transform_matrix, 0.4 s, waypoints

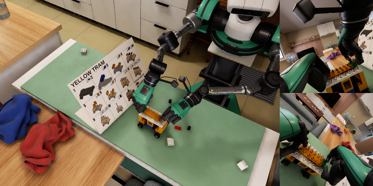R 760 -218 121, 0 -10 -99, 100 -2 0, 3, tips 18 32 107, 19 57 108, 6 44 74, -10 40 66, -21 39 60. L 768 -114 127, 53 -43 -73, -79 4 -61, 0, tips 21 -44 80, 17 -48 125, 6 -44 74, -10 -40 66, -22 -39 59. Base. Camera 1292 96 1017, -53 -33 -78, -53 85 0
right matrix: 0.021 1.000 -0.003 0.760 0.995 -0.021 -0.100 -0.218 -0.101 -0.001 -0.995 0.121; gripper: 0.003; thumb: 0.018 0.032 0.107; index: 0.019 0.057 0.108; middle: 0.006 0.044 0.074; ring: -0.010 0.040 0.066; little: -0.021 0.039 0.060
left matrix: -0.293 -0.794 0.532 0.768 -0.900 0.043 -0.433 -0.114 0.321 -0.606 -0.728 0.127; gripper: 0.000; thumb: 0.021 -0.044 0.080; index: 0.017 -0.048 0.125; middle: 0.006 -0.044 0.074; ring: -0.010 -0.040 0.066; little: -0.022 -0.039 0.059
base: 0.000 0.000 0.000

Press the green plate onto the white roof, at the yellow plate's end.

right matrix: 0.027 1.000 -0.001 0.760 0.995 -0.027 -0.097 -0.218 -0.097 0.002 -0.995 0.112; gripper: 0.000; thumb: 0.018 0.037 0.106; index: 0.020 0.052 0.107
left matrix: -0.293 -0.795 0.531 0.769 -0.901 0.043 -0.432 -0.115 0.321 -0.605 -0.729 0.125; thumb: 0.022 -0.045 0.081; index: 0.016 -0.048 0.124
